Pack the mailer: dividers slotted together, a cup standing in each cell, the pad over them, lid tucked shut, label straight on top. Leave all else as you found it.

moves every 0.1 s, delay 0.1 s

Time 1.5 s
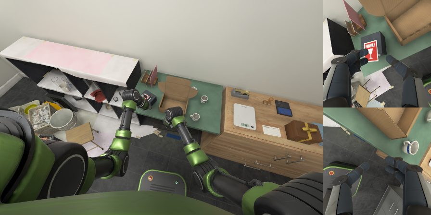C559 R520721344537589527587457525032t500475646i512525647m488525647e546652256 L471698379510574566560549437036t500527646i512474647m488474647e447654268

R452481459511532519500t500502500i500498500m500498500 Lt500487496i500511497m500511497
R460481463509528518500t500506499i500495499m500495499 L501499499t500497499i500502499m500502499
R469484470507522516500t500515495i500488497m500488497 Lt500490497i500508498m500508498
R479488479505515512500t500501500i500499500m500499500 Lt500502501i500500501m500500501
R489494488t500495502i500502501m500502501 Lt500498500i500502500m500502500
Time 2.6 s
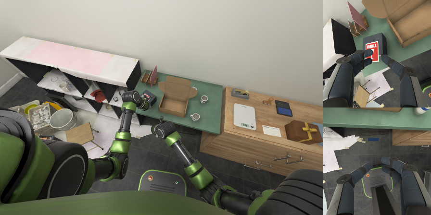C559 R500713328524593527596482478019t500481646i512518646m488518646e552655237 L472697379509573568562550439019t500519645i512482646m488482646e447654266

L500499498
L500499498
hold
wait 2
B503503499
B510509498
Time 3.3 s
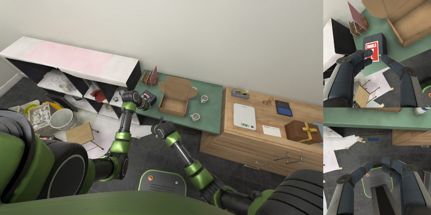C559 R500713328524593527596482478019t500481646i512518646m488518646e552655237 L471697379509573568562550439019t500519645i512482646m488482646e447654266

B519516496
L498501502 B526523494
B533529492
B539534490
B544538489
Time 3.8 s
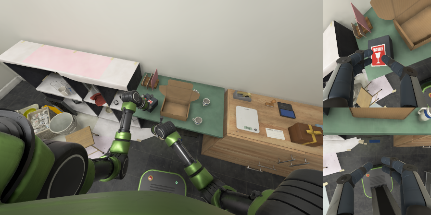C559 R499713328523593527596482478019t500481646i512518646m488518646e551655238 L471696379509572568561550439019t500519645i512482646m488482646e446654267

B547541488
B550543488
B552544487
B552544487
B551544488
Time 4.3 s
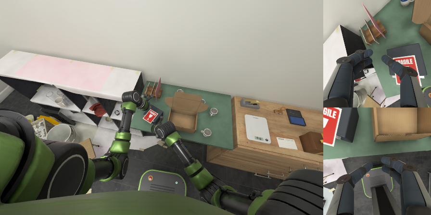C559 R500713328524593527596482478019t500481646i512518646m488518646e552655237 L471697379509573568562550439019t500519645i512482646m488482646e447654266

B548542489
B545539489
B540535490
B534530491
B527524493
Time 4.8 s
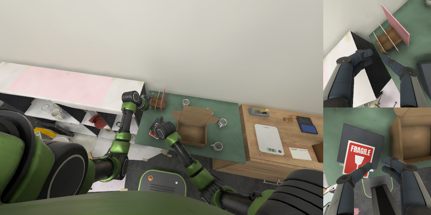C559 R500713327524593527596482478019t500481646i512518646m488518646e553655235 L472697378509573568562550439019t500519645i512482646m488482646e447654264

B521518495
B513511497
hold
hold
hold
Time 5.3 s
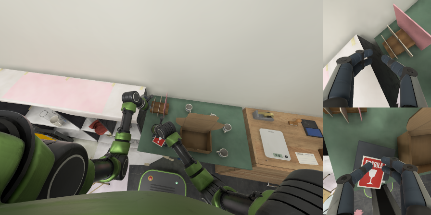C559 R501713326524593527596482478019t500481646i512518646m488518646e553655235 L472697377509573568562550439019t500519645i512482646m488482646e447654263

hold
hold
hold
hold
hold
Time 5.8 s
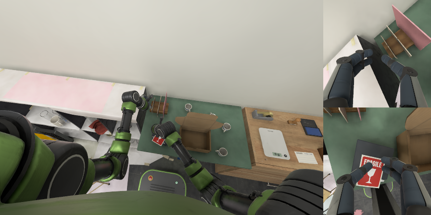C559 R500713328524593527596482478019t500481646i512518646m488518646e551655237 L471697379509573568562550439019t500519645i512482646m488482646e446654266

hold
hold
hold
hold
hold
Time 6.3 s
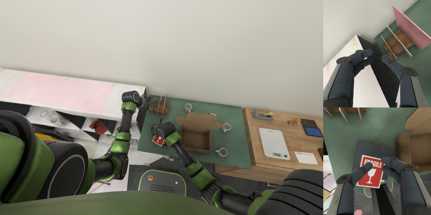C559 R500713328524593527596482478019t500481646i512518646m488518646e552655237 L471697379509573568562550439019t500519645i512482646m488482646e446654266

R502500511t500504500i500497500m500497500 L501503501497496499500t500497500i500504500m500504500
R504500524t500505498i500497499m500497499 L503507501493492498500t500495498i500504499m500504499
R507500540500501500500t500503500i500498500m500498500 L506512503487485496500t500498500i500503500m500503500
R509500550t500505498i500496499m500496499 L508516505483480494500t500495499i500504499m500504499
R510500548t500511495i500491497m500491497 L509519507479476493500t500489496i500509497m500509497
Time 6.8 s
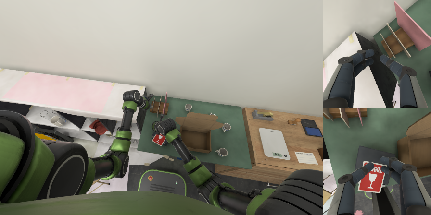C559 R501714334524593527596482478013t500485645i512515646m488515646e549655241 L472699379505577564567545441013t500515644i512485646m488485646e447654268

R510499538t500501500i500499500m500499500 L510521507477474493500t500499500i500501500m500501500
R508499523t500495503i500503502m500503502 L510520505476473493500t500505502i500497501m500497501
L511519503476472493500t500507503i500495502m500495502
L511518502476472493500
Rt500499500 L510519502476473494500
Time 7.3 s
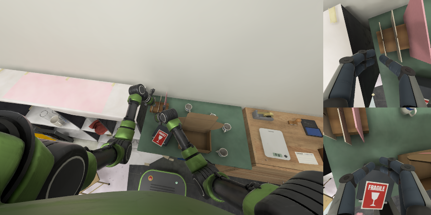C559 R504714348524593526596482477011t500486645i512514647m488514647e545653251 L475708381495593537589521459010t500514645i512487646m488487646e450650281

L508525502480478495500
L506531501486484496500
L503533500492490498500
L501528499
L501518499
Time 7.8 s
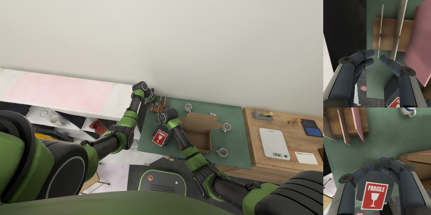C559 R504714348524593527596482477012t500485645i512514647m488514647e545653251 L478720381494599510598507483013t500515645i512486646m488486646e452643295

hold
hold
hold
L500499499
hold
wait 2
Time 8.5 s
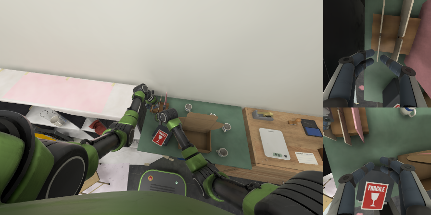C559 R504714348524593527596482477012t500485645i512514647m488514647e545653251 L478724381494599510598507484013t500515645i512486646m488486646e452643296

R500499498
hold
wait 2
L501504499
L501509499
L501514499
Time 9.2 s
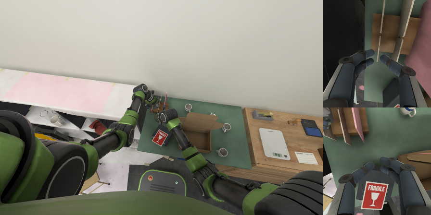C559 R504714348524593527596482477012t500485645i512514647m488514647e545653251 L479725381494599510598507484013t500515645i512486646m488486646e452643297

L501515499
L501515500
L500513499
L500509499
hold
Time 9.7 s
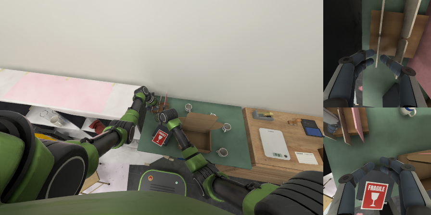C559 R504714348524593527596482477012t500485645i512514647m488514647e545653251 L479730381494599509598507484013t500515645i512486646m488486646e452641299

hold
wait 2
Lt500495500i500505500m500505500
hold
Lt500495500i500505500m500505500
Lt500495500i500505500m500505500
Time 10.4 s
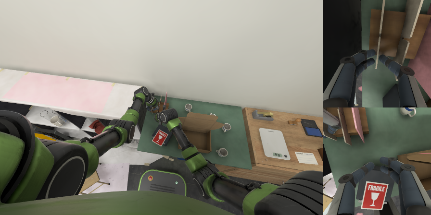C559 R504714348524593527596482477012t500485645i512514647m488514647e545653251 L479731381494599510598507484006t500512646i512489647m488489647e452641300

Lt500495500i500505500m500505500
Lt500499500i500501500m500501500
Lt500494497i500504498m500504498
Lt500488493i500509495m500509495
Lt500485492i500512494m500512494
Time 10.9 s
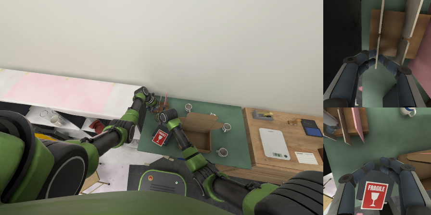C559 R504714348524593527596482477012t500485645i512514647m488514647e545653251 L479731381494599510598507484000t500508645i512492647m488492647e452641300

hold
L500493499t500486493i500512495m500512495
L500483499
L501469499
L501454499
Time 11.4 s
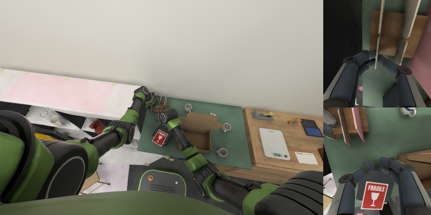C559 R504714348524593527596482477012t500485645i512514647m488514647e545653251 L479728382494599510598507484000t500507645i512493646m488493646e452641299

L507442500499499498500
L517433503496498494500
R497496502 L528430506493497491500
R491491509 L537429509491496488500
R481484519500500501500 L541430510489495487500
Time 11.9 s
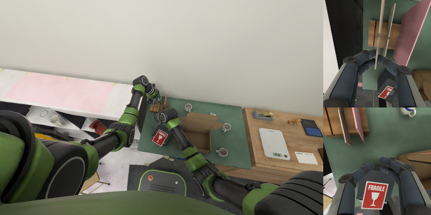C559 R503713349524593527596482477012t500485645i512514647m488514647e545653252 L486702384502600504599498487000t500507645i512493646m488493646e453642298

R472477529499499501500 L542429509489495486500
R467475540 L542429507489495486500
R468477551 L541428505489496486500
R474490552 L540427503488497486500
R484506545501500500500 L538426500488497487500
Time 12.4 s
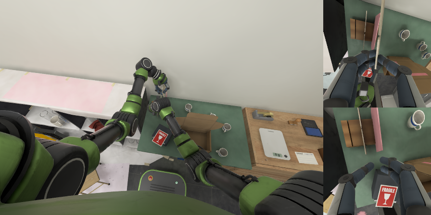C559 R493705363523594526596482478012t500485645i512514647m488514647e537648265 L502676386520598491598480494000t500507645i512493646m488493646e456636306

R492520530 L537426498488497487500
R498525516 L536425495488498487500
R500521505501500500500 L535424492488498487500
R501513500 L533424490488499487500
L531426488488499487500
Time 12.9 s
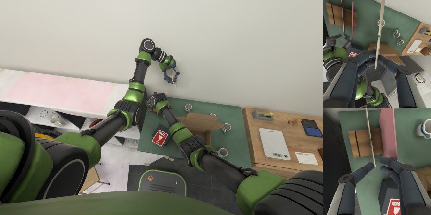C559 R490713373524593526596482478012t500485645i512514647m488514647e531641277 L517646385537590476593462503000t500507645i512493646m488493646e460627315

L529429488488499488500
L525438489490499489500
L519451490492500492500
L513467493494500494500
L507481495
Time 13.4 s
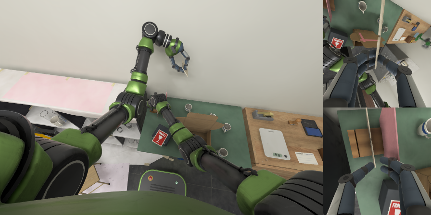C559 R490714373524593527596482478012t500485645i512514647m488514647e531641278 L528620381550579464586450510000t500507645i512493646m488493646e464619322

hold
hold
hold
hold
R500508499
R501518499
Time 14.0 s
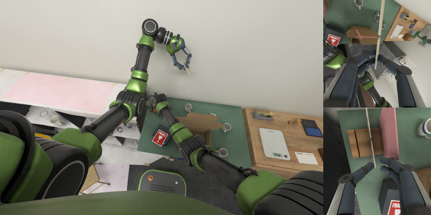C559 R490714373524593527596482478012t500485645i512514647m488514647e531641278 L528618380552577463585449511000t500507645i512493646m488493646e464618322

R501527499
R501531499
R501530499
R501527499
R501523499
